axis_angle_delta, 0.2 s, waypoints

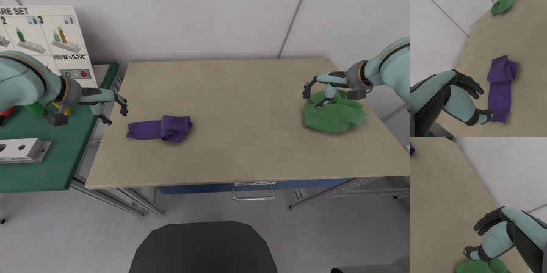R 487 -349 282, 0 0 -100, 94 34 0, 33, tips 12 17 104, 18 62 105, 4 62 106. L 456 232 271, 0 -1 -100, -71 70 0, 32, tips 13 -17 104, 18 -61 105, 3 -62 105. Base. Head -3 49. Camera 137 -4 631, 55 -3 -83, -5 -100 1

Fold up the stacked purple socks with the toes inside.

right position: 0.0 -0.1 0.0; gripper: 3.3; thumb: 0.0 0.0 0.0; index: 0.0 0.1 0.0; middle: 0.0 0.0 0.0
left position: 1.9 0.4 -3.6; rotation: -0.04 -0.02 -1.00 16.5; gripper: 3.3; thumb: 0.0 0.1 0.0; index: 0.0 0.0 0.0; middle: 0.0 0.0 0.0
base: 0.0 0.0 0.0
head: -0.1 0.2
